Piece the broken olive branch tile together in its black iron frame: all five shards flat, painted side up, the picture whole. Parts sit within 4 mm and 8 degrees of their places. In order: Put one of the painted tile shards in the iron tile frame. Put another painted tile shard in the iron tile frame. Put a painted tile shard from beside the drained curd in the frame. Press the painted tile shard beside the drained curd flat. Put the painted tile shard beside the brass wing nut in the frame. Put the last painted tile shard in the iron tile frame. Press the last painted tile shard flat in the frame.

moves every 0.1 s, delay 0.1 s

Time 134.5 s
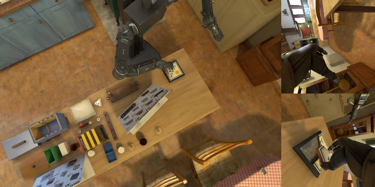C580 R560819357527591467577500563025t513514604i513566605m506538553r491535547l482535543e469748330 L666802420576564511486500599054t512507604i512415605m505464562r492466555l482467550e620767513

R496519506
R498508503
hold
hold
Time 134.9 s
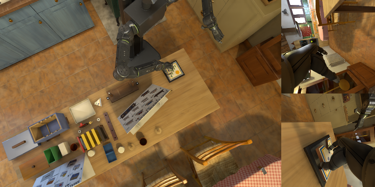C580 R559824359529591469572500569025t513514604i513566605m506538553r491535547l482535543e469751329 L666802420576564511486500599054t512507604i512415605m505464562r492466555l482467550e620767513

hold
R499503501500500499500
R498506501
R498508501
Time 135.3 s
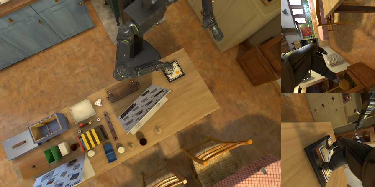C580 R559826359530590469572500570025t513514604i513566605m506538553r491535547l482535543e469752329 L666802420576564511486500599054t512507604i512415605m505464562r492466555l482467550e620767513

R498508501500500499500
R500507499
R501507498
R501505498
